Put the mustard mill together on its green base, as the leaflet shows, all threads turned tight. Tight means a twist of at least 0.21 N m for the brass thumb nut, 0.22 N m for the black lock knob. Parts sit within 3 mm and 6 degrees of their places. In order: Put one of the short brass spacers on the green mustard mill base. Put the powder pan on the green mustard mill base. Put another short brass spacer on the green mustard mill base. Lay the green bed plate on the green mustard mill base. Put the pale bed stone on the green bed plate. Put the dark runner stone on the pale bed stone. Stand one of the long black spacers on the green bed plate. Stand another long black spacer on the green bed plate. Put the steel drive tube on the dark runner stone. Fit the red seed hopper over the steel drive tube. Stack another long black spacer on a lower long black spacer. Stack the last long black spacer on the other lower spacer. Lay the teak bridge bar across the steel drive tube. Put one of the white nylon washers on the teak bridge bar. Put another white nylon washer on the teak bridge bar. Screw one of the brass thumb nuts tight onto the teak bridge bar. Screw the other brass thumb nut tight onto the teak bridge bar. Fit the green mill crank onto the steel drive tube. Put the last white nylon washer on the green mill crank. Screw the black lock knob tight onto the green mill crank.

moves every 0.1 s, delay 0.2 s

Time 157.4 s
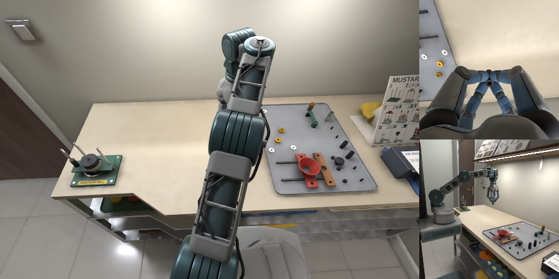C551 R516626382500600506433496574011t500485656i515500656m500515657r485500656e512573311 E497552

R446498488499498501500
R446498487499498501500
R446499488
R446500488500498500500
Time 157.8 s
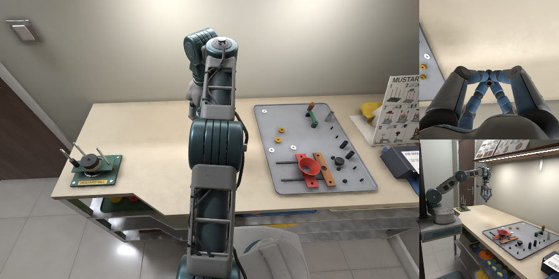C551 R492624377500600505431496573011t500485656i515500656m500515657r485500656e502572306 E497552

R446500488
R446500488500498501500
R446500487
R446500487500499500500
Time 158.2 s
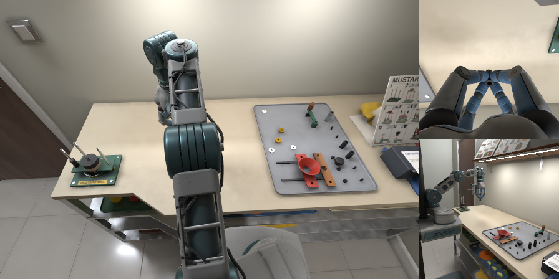C551 R469624371500600505430497571011t500485656i515500656m500515657r485500656e491572304 E497552

R446500488500498500500
R446500488
R446499488500499501500
R445499488500498501500e473499506
